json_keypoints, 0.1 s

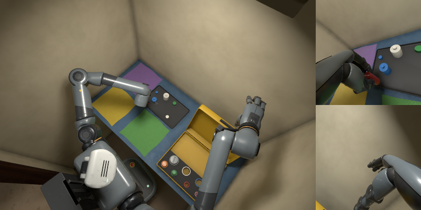R 647 -205 565, 44 16 -88, 83 29 47, 96, tips 17 -13 122, 29 106 123, 6 107 125, -18 107 121. L 497 279 123, -1 0 -100, -70 -71 0, 13, tips 17 -32 123, 25 -63 124, 6 -60 125, -13 -42 57. Camera 189 -209 1261, 27 33 -91, 77 -63 0
{"right": {"points": [594.1, -224.2, 671.2, 599.0, -221.3, 538.0, 695.7, -188.1, 592.8], "thumb": [16.8, -12.7, 122.0], "index": [29.1, 106.0, 123.5], "middle": [5.6, 106.9, 124.6], "ring": [-18.0, 106.8, 121.1]}, "left": {"points": [497.8, 278.3, 243.3, 485.5, 266.8, 123.4, 508.9, 290.5, 123.3], "thumb": [16.8, -31.8, 123.3], "index": [25.0, -62.9, 124.3], "middle": [5.6, -60.2, 124.7], "ring": [-13.5, -42.2, 56.9]}}

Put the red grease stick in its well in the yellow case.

{"right": {"points": [594.7, -224.4, 670.9, 599.5, -221.6, 537.7, 696.2, -188.4, 592.5], "thumb": [16.8, -12.6, 122.0], "index": [29.1, 105.9, 123.5]}, "left": {"points": [485.5, 238.7, 246.2, 477.0, 233.0, 126.2, 492.7, 245.4, 126.2], "thumb": [18.2, -47.6, 118.6], "index": [24.0, -54.5, 121.8], "middle": [5.6, -51.8, 121.1], "ring": [-13.3, -41.5, 57.3]}}
